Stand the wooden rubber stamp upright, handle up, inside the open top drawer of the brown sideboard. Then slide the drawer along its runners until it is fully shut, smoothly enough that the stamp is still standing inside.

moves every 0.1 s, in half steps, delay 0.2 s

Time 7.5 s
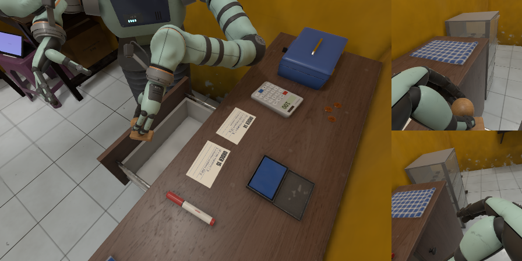C556 R424574338567556452433519428081t513490603i518589604m503590605e338539385 L459596327441580487479500598024t513480604i518444605m503443605e539590391

hold
L504496501
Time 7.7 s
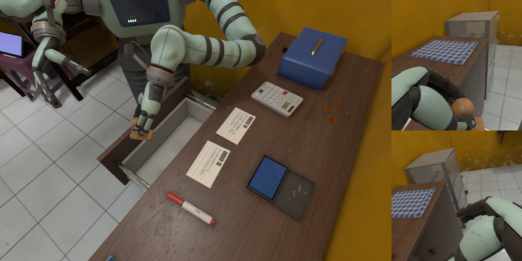C556 R424574338567556452433519428081t513490603i518589604m503590605e338539385 L459596327441580488479500598024t513480605i518444606m503443605e539590391

hold
hold
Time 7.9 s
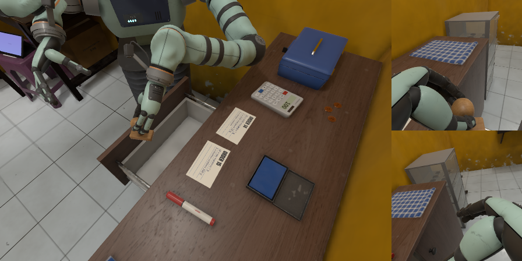C556 R424574338567556452433519428081t513490603i518589604m503590605e338539385 L459596327441580488479500598024t513480604i518444606m503443605e539590392

L501498504
Le510484499
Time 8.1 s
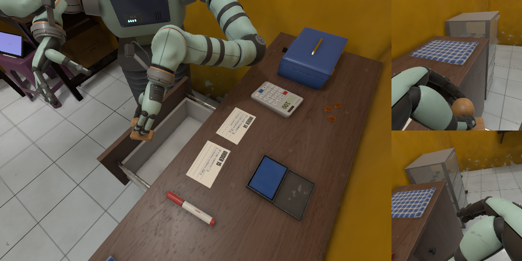C556 R424574338567556452433519428081t513490603i518589604m503590605e338539385 L459596327441580487479500598024t513480604i518444606m503443605e539590392

Le524452495
Lt501487497e527432494
